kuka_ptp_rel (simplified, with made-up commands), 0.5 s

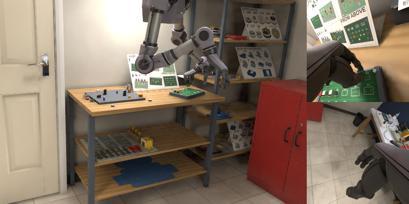R joints -15 3 140 0 -100 0, 313 -287 283, -21 -5 -98, 98 0 -21, 60, tips 15 9 125, 24 84 126, 5 84 125, -14 85 122, -36 84 110. L joints -14 44 54 36 -86 152, 71 688 61, -4 0 -100, 99 -10 -4, 0, tips 15 -36 124, 21 -56 125, 5 -45 63, -12 -43 55, -28 -41 51. Torso joints 659. Base. Camera 374 -1653 564, -23 93 -27, 97 25 6

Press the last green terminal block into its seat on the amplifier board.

R: PTP_REL {A1 -0.05, A2 -0.08, A3 0.03, A4 -0.05, A5 0.01, A6 -0.05}
R: GRIP(60.2)
L: PTP_REL {A1 3.79, A2 -1.95, A3 -6.08, A4 -2.93, A5 2.31, A6 -2.43}
